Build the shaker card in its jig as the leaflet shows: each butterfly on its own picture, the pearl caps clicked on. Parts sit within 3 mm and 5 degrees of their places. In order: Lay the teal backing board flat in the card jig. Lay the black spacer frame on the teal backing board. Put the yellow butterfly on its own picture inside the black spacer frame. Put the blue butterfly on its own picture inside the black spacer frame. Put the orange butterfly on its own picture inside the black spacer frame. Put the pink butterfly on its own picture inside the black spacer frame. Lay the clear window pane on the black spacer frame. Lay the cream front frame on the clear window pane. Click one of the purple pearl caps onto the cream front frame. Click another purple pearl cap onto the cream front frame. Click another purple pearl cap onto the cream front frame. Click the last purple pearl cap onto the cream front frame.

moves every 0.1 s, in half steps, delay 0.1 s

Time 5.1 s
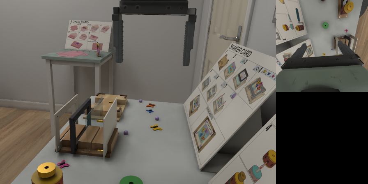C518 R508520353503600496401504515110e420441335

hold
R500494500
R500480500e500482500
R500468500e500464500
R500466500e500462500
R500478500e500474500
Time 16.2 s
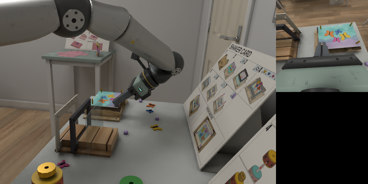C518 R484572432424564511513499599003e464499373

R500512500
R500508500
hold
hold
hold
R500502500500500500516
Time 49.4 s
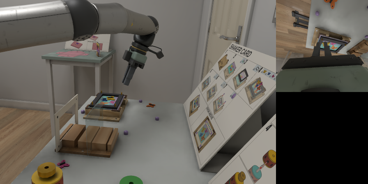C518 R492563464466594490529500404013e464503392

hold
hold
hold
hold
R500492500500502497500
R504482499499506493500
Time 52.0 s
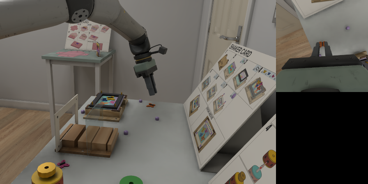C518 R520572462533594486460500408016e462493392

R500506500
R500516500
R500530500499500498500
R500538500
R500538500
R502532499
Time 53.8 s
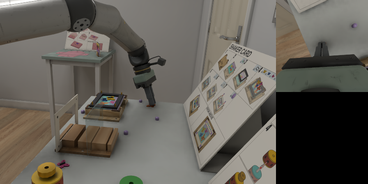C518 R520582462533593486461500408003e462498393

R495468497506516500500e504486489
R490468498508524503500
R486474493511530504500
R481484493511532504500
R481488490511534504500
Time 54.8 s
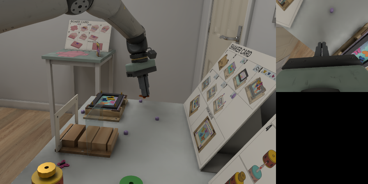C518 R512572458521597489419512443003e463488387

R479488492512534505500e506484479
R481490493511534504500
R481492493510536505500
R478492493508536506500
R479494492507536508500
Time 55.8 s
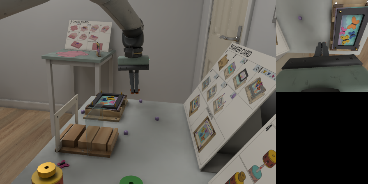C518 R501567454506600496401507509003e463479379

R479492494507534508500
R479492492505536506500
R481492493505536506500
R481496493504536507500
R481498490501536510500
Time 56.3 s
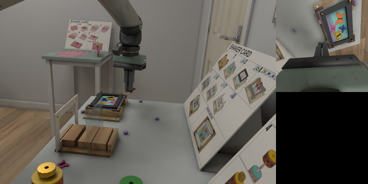C518 R496565452501600500408501538003e462474375

R479496492501536510500e499494490
R479496492499536508500e499492487
R479498492499536508500
R481498493501536510500
R481498493501536510500
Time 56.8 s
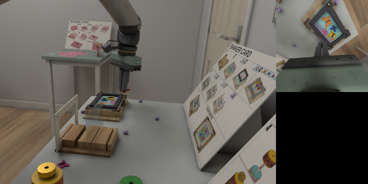C518 R490565450493600502427493568003e461471372

R479496492501534510500
R478496493501534507500
R481498493499536508500
R481498493498536510500
R481500493498536510500e498494489
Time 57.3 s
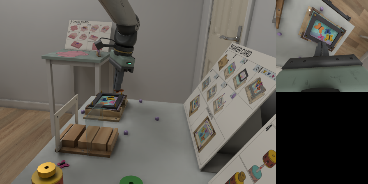C518 R484564448485599506458488590003e459467370

R479500492496536511500
R479500492495534512500
R479500492495534512500
R479502492495534512500
R481502493494534511500
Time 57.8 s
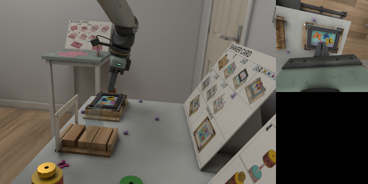C518 R479564446477597509491489599003e458465368

R481502493495534510500
R481500493496534511500
R481502490495534512500
R482506495494534511500e499496493
R485514498495530510500
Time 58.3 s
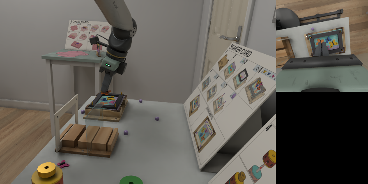C518 R473565443470595513525495597003e456462367

R492520497497524508500
R496522498497516505500
R499518498498510504500
R499510498
hold
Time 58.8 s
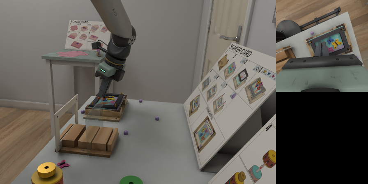C518 R472569443467593515542500591003e458464367

hold
R501500502
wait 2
R500502500
R500506500
R500512500
R499516498497500500500
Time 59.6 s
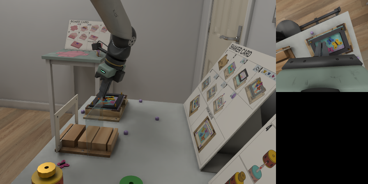C518 R472570443467593516541499591003e458464367

R499516498
R500514500
R500512500
R500508500500500500510
hold
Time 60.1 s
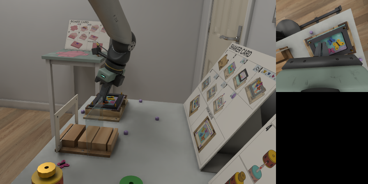C518 R471574443467593514541501591003e459466368

hold
hold
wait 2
R500490500
R500478500
R500460500
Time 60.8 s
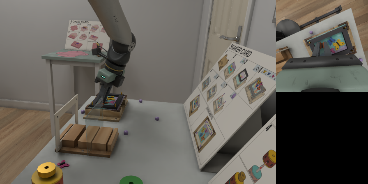C518 R471574443467593514541501591013e459466368

R500442500e485474483
R500426500
R500418500
R497418500
R497428500
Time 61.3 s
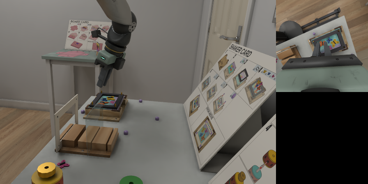C518 R471557443467593514541500591013e453458365

R500448500
R498468501
R498486501
R500496500
R500500500
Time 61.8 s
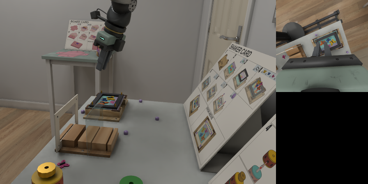C518 R471544443467593514541500591013e448452363

hold
hold
B496500500
B485500500
B470500500
B456500500
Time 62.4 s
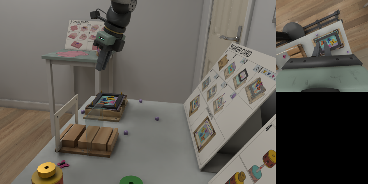C518 R471545441467593514541501591013e448452361

B447500500
B444500500
B446500500
B454500500
B466500500
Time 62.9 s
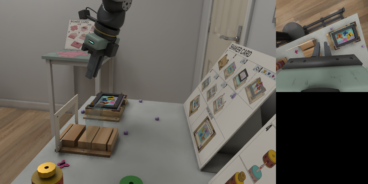C518 R467544413467593514541501591013e445452333

B481500500
hold
hold
hold
hold
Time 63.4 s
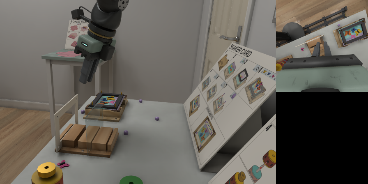C518 R466544403467593514541501591013e444452324

hold
R500490500500498497500
R500482497500494494500
R496476490502488487500
R497478481504484480500
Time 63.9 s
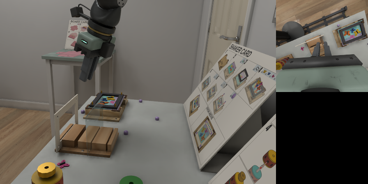C518 R466542403469594514540500592013e442451324

R496484474506482473500
R498494470505480469500
R496498469505478469500
R496500469505478469500
R497504466505476472500
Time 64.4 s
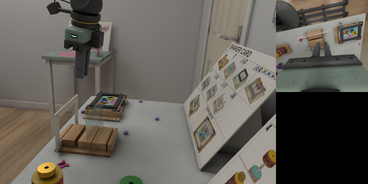C518 R465539397488598514523489597013e430440318

R494510463502474475503
R496516459500472479500e467482478
R496522459500470479500e475486477
R494528457498468480500
R494534457497466481500
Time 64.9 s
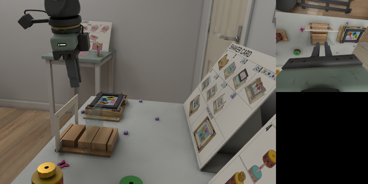C518 R464543386510598517492483598016e419434312

R496542456495466483500
R494548454497468484500
R494556454498468483500
R496558456498468483500
R495548467498474486500
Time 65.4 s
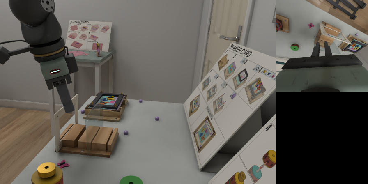C518 R463555374520596520459490591016e417433310

R497536479501482489500
R498530483501486492500
R497530481501488492500
R495528486499488493500
R495522491500490494500
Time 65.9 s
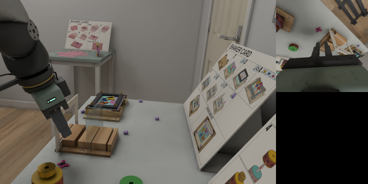C518 R462566367526593524442495581016e416433318

R501516492502494496500e470504566
R500512494502496496500
R500514494499496496500
R500514494499494496500
R500514494500494494500
